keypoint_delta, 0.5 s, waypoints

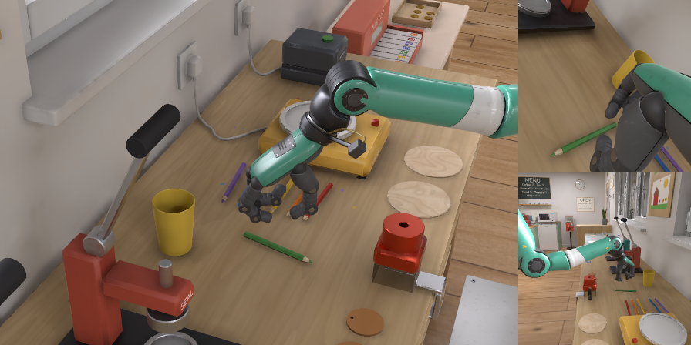R 54 815 1094, 7 100 5, -99 7 -12, 17, tips 24 30 134, 26 81 134, 9 54 92. Camera 887, 1 55 84, 100 -2 0

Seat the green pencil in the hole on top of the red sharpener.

R483496517486502505500500487t500504499i500501501m500500501
